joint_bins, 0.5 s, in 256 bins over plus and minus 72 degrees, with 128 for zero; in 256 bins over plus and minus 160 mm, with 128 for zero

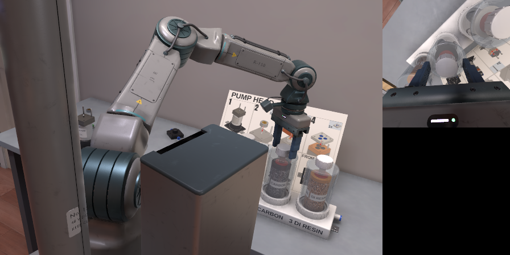R joints 58 61 -68 85 58 73 162, 9 -581 1015, 1 0 -100, 92 -40 1, 66. Torso joints 600. Base. Camera -351 276 1497, 58 -69 -44, -75 -66 6

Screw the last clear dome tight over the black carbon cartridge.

119 116 120 139 120 131 126 152 128 128 128 128
